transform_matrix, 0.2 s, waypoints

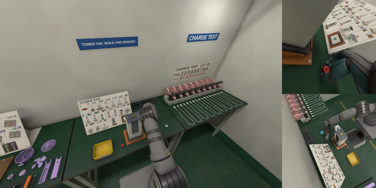R 563 -74 16, 1 0 -100, 65 76 1, 30, tips 13 18 104, 20 60 105, 6 61 105. Base. Camera 21 127 775, 75 -29 -60, -36 -93 0
matrix: -0.760 0.650 0.005 0.563 0.650 0.760 0.002 -0.074 -0.003 0.005 -1.000 0.016; gripper: 0.030; thumb: 0.013 0.018 0.104; index: 0.020 0.060 0.105; middle: 0.006 0.061 0.105
base: 0.000 0.000 0.000

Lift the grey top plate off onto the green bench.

matrix: -0.761 0.649 0.000 0.563 0.649 0.761 0.005 -0.074 0.003 0.003 -1.000 0.043; gripper: 0.041; thumb: 0.013 0.011 0.104; index: 0.020 0.068 0.105; middle: 0.006 0.068 0.105
